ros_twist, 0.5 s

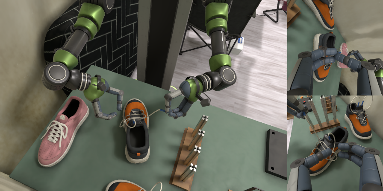R 491 -64 166, 33 74 -59, 91 -41 0, 13, tips 0 -16 129, 12 15 130, -12 14 131. L 464 103 190, 67 -56 -49, 9 -60 80, 0, tips 0 7 129, 12 -4 131, -12 -6 131. Base. Camera 810 71 790, -55 -8 -83, -22 98 4

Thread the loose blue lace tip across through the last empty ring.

right_twist: {linear: {x: 0.000, y: 0.000, z: 0.000}, angular: {x: 0.00, y: 0.00, z: 0.00}}
right_gripper: {position: 0.013}
right_thumb: {thumb_x: 0.000, thumb_y: 0.000, thumb_z: 0.000}
right_index: {index_x: 0.000, index_y: 0.000, index_z: 0.000}
right_middle: {middle_x: 0.000, middle_y: 0.000, middle_z: 0.000}
left_twist: {linear: {x: 0.000, y: 0.000, z: 0.000}, angular: {x: 0.00, y: 0.00, z: 0.00}}
left_gripper: {position: 0.000}
left_thumb: {thumb_x: 0.000, thumb_y: 0.000, thumb_z: 0.000}
left_index: {index_x: 0.000, index_y: 0.000, index_z: 0.000}
left_middle: {middle_x: 0.000, middle_y: 0.000, middle_z: 0.000}
cmd_vel: {linear: {x: 0.000, y: 0.000}, angular: {z: 0.000}}
